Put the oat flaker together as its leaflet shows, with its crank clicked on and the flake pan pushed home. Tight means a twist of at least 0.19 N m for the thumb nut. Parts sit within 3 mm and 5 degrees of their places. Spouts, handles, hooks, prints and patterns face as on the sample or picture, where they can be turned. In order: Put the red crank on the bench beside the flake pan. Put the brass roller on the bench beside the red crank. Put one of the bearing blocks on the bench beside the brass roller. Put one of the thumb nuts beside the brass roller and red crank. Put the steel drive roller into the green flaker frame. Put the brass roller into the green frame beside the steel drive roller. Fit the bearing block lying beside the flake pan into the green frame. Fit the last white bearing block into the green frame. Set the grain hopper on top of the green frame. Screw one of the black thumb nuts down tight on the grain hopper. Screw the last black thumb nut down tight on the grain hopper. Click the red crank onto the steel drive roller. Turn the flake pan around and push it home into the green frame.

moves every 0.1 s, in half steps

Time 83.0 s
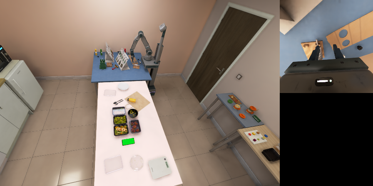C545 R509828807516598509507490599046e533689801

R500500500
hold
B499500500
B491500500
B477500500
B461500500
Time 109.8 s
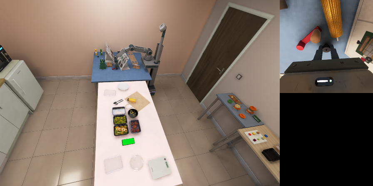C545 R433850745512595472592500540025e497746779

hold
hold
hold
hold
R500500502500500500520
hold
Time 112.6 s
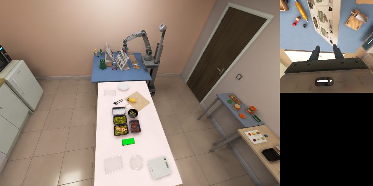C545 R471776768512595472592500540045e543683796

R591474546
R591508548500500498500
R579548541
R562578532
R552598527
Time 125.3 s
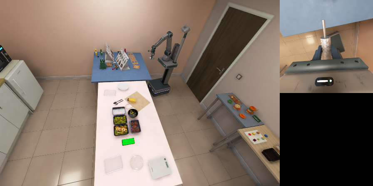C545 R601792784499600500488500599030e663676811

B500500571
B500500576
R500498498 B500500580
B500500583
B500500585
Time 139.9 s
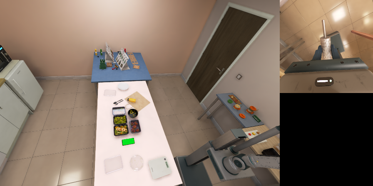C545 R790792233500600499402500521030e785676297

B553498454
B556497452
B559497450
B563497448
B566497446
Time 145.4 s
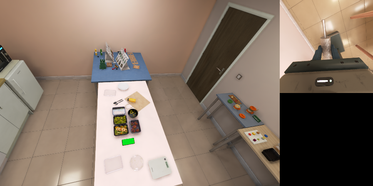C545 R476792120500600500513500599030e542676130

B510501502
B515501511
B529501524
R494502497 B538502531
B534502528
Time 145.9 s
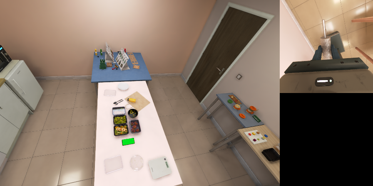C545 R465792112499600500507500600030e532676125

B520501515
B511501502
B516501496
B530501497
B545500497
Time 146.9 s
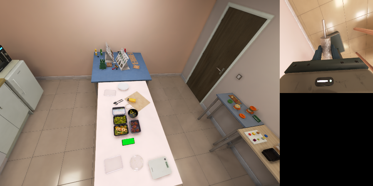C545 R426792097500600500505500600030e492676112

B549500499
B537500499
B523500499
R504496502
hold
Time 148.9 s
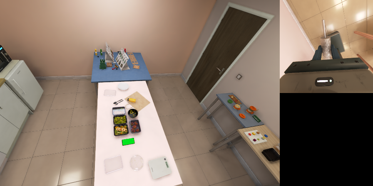C545 R402792095499600500509500600030e469676107

B529499474
B534499472
B537499470
R500498502 B542499466
B545498462
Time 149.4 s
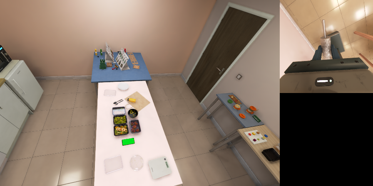C545 R384792101499600500518500598030e451676108

B549498459
B552497456
B556497455
B559497452
B562497452
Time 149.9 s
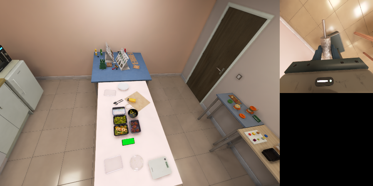C545 R353792119500600500535500594030e423676112

B565497449
B568496446
B570496443
B572496442
B574496442
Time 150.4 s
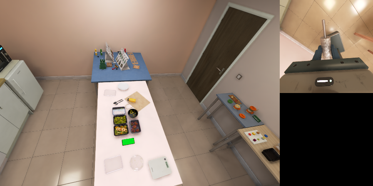C545 R320792145500600500553500585030e388676124

B575495440
B577495438
B578495438
B579495439
B579495436
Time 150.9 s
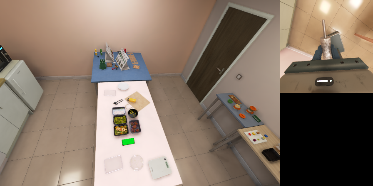C545 R291792181500600501571500571030e353676145

B580495436
B581495436
B581495436
B580495436
R502498501 B579495437
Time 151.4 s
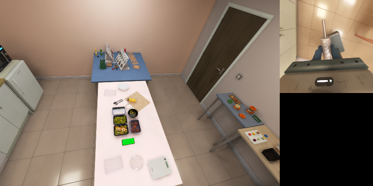C545 R270792225500600501585500552030e322676175

B578495438
B577495439
B576495439
B574495441
B572495443
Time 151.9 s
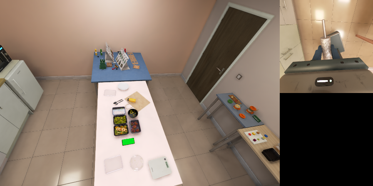C545 R260792270500600501595500532030e299676210

B570495445
B568496448
B566496450
B563496453
B560497454
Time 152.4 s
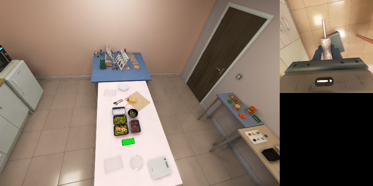C545 R260792306500600501599500514030e287676245

B557497459
B554498462
B550498463
B546498467
R500498498 B542498469
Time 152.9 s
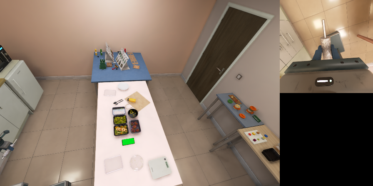C545 R265792340500600500600500498030e282676273

B539499474
B535499478
B531499480
B526499482
R500498498 B522500487
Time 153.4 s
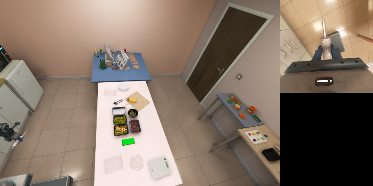C545 R270792357500600500599500489030e281676291

B517500491
B513500492
B509500493
hold
B504500498
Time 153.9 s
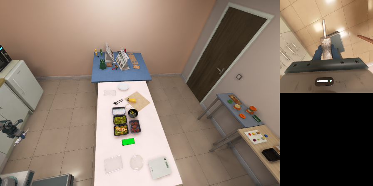C545 R271792364500600500599500487030e280676297

R500496498 B510500498
B521500498
B533500500
B543500503
B551501504
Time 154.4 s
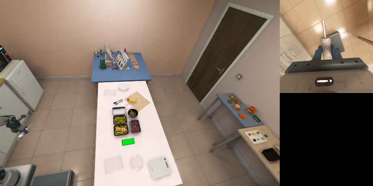C545 R269792378500600501599500486030e279676309

B557501504
B563501503
B568501501
B571501501
B572501501
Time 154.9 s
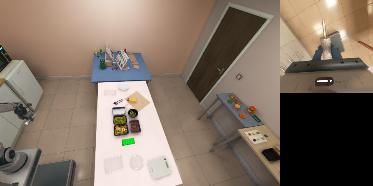C545 R262792412500600500599500486030e272676341

B572501500
B570501499
B567501498
B561500498
B555500498
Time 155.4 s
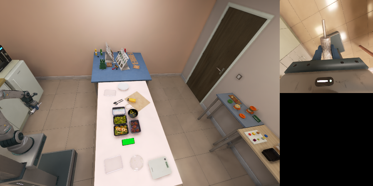C545 R255792445500600500599500486030e265676376

B547500498
B538500499
B528500499
B518500500
hold
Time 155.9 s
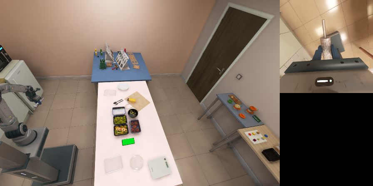C545 R253792460500600500599500486030e262676393

hold
hold
hold
hold
hold
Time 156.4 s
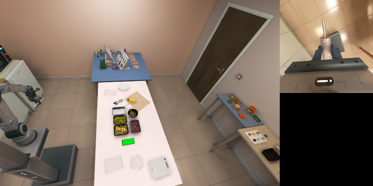C545 R253792460500600500599500486030e262676394

hold
B501500500
B504500500
B509500501
B514500501
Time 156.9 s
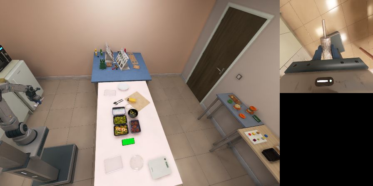C545 R252792462500600501599500486030e262676395

B519500502
B523500502
B528500502
B532500503
B537500503
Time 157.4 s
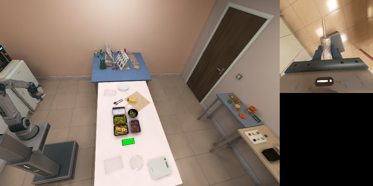C545 R249792476500600501599500487030e259676407

B541500503
B545500503
B549500504
B553500504
B556500504
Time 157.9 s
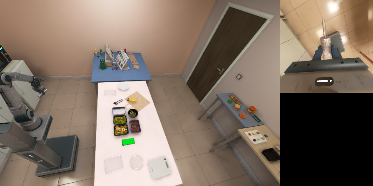C545 R243792500500600501599500488030e254676430

B559500504
B563500505
B566501505
B569501505
B571500504
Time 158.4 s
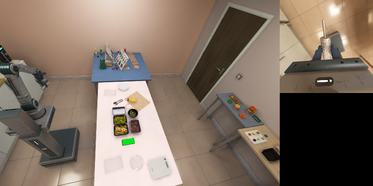C545 R233792532500600501599500490030e246676462

B573500502
B575500503
B576500505
B578500505
B579501506
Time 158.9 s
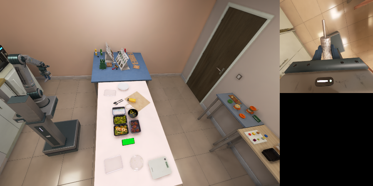C545 R224792565500600501600500491030e237676499

B580501506
B580501505
B580500503
B580500504
B579500505
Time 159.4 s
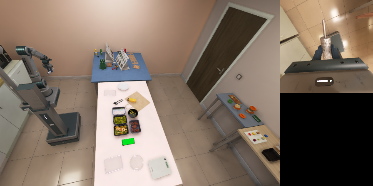C545 R211792609500600501600500493030e226676539

B579501506
B578501506
B577500504
B575500503
B573500504
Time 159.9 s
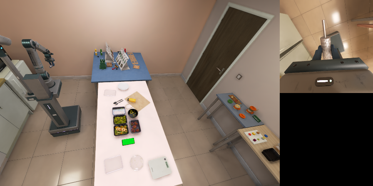C545 R200792643500600500600500494030e215676577

B571500505
B569500504
B566500505
B563501505
B560501504
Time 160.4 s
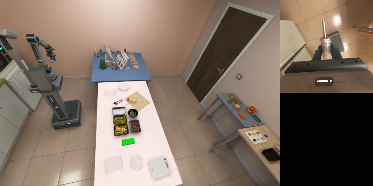C545 R187792679500600500600500496030e204676610

B557500503
B553500501
B549500502
B546500503
B542500503
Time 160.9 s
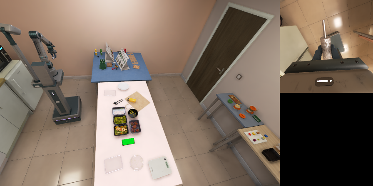C545 R180792701500600500600500497030e196676636

B537500503
B532500503
B528500502
B524500502
B520500501
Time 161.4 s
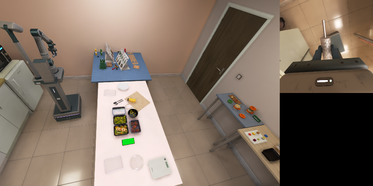C545 R174792718500600500600500498030e191676651

B515500501
B509500500
B504500500
hold
hold
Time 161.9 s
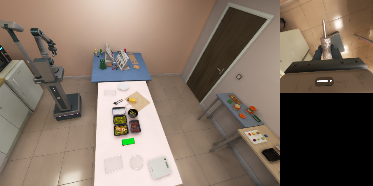C545 R172792721500600501600500498030e189676655

hold
B501500500
B508500500
B520500500
B533500500
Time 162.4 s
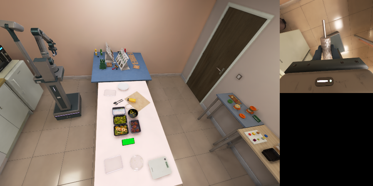C545 R171792725500600501600500498030e188676658

B544500499
B554500499
B561500499
B566500499
B569500499
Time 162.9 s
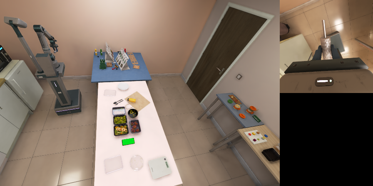C545 R162792753500600501600500498030e180676685

B569500499
B566500499
B560500499
B552500499
B543500499
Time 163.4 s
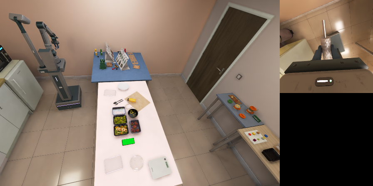C545 R153792783500600500600500497030e170676716

B532500500
B519500500
B508500499
B503500495
B505500488
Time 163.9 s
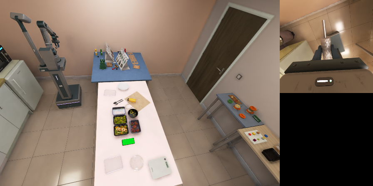C545 R151792790500600501600500497030e168676725

B510500479
B515500471
B519499463
R502498500 B522499456
B526499449
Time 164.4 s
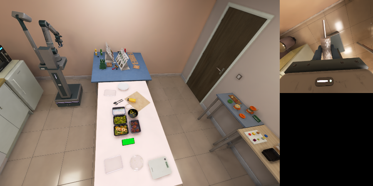C545 R161792800500600501599500486030e170676734

B529498444
B532498437
R502498502 B535498432
B537497429
B540497423
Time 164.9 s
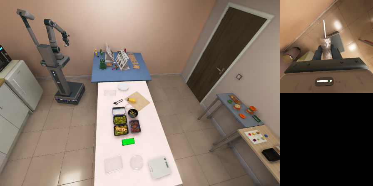C545 R187792821500600500592500462030e178676752

B541497419
B543497417
B544496413
B545496412
B545496412
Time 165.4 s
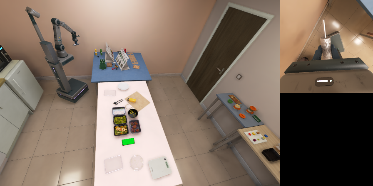C545 R220792834501600500578500438030e194676772

B545496413
B545496413
B545496414
B544496416
B542496419
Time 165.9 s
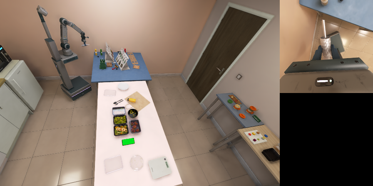C545 R265792838501600500553500415030e217676788

B540496423
B538497428
B536497432
B533497437
B530497442
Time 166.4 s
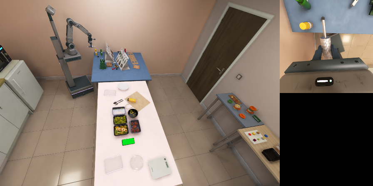C545 R297792831500600500530500404030e239676794

B527498450
R498498499 B523498458
B519498464
B516499469
R498498500 B512499477
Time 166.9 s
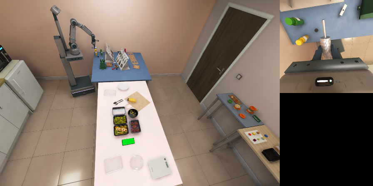C545 R314792824500600500516500401030e252676796

B508499484
R498498502
hold
hold
hold
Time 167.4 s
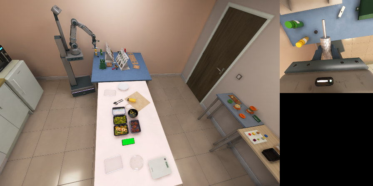C545 R316792823501600500514500401030e255676796

hold
R501496492500504500500 B500500500
R501494482500510500500
R504492468500520500500
R506490456500526500500
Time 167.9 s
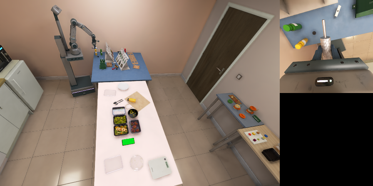C545 R317791819501600500505500400030e254676794

R509486449500530500500
R508486445500532500500
R508486443500534500500
R508486445500532500500
R507486448500530500500
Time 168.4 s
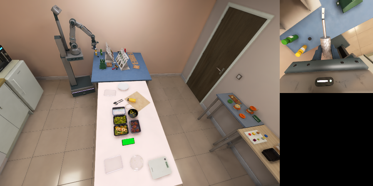C545 R319788805501600500477500403030e252675790

R506488454500528500500
R506492465500520500500
R504494476500514500500
hold
hold
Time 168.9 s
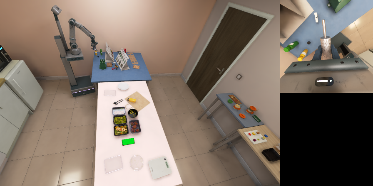C545 R320787798501600500463500407030e251674788

R500498500
hold
B501500499
B508500494
B522500484
B539499472
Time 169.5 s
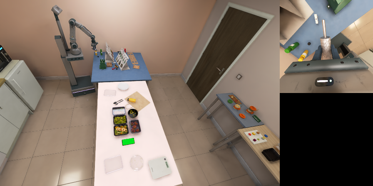C545 R323786797501600500461501408030e254674788

B552499465
B559498460
B560498459
R500498498 B555498460
B546499467
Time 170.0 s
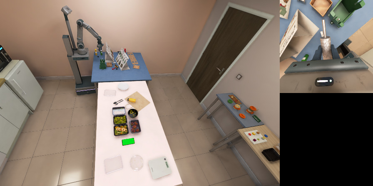C545 R350787793501600500450500414030e282674794

B533500476
B517500488
hold
R494496500
hold
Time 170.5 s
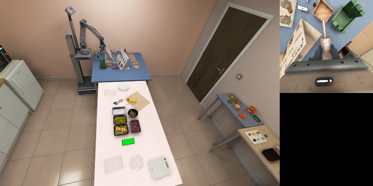C545 R361787791501600500445500416030e291674796

hold
hold
hold
hold
hold
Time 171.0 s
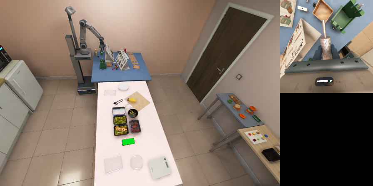C545 R361787791501600500445500417030e291674795

hold
R500502490500506500500
R499508478500512500500
R501516460500522500500
R500520448500528500500
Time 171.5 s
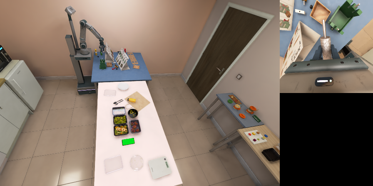C545 R361789786501600500438500421030e292675795

R500524440500534500500
R502526436500536500500
R502526436500538500500
R502526436500536500500
R500526434500536500500
